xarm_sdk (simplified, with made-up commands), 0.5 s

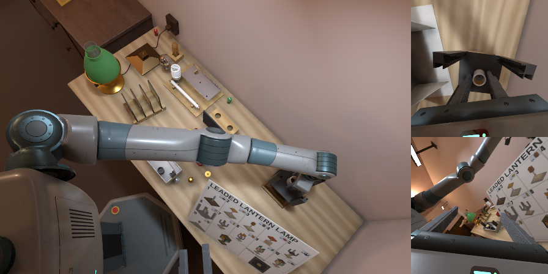R 366 -85 1033, 13 99 5, 51 -3 -86, 128. L 790 69 931, 0 0 -100, 70 72 0, 46. Base. Camera 382 -32 1927, 10 33 -94, 98 -22 3
right.set_servo_cartesian([365.6, -84.8, 1033.4, -87.0, -30.6, -9.2])
right.set_gripper_position(850)
left.set_servo_cartesian([789.9, 69.0, 930.9, -179.8, 0.1, 135.7])
left.set_gripper_position(308)
base.move(0.0, 0.0, 0.0)

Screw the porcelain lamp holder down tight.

right.set_servo_cartesian([365.7, -84.8, 1033.3, -87.1, -30.6, -9.1])
left.set_servo_cartesian([789.7, 69.7, 931.3, -179.8, -0.1, 129.3])
left.set_gripper_position(202)
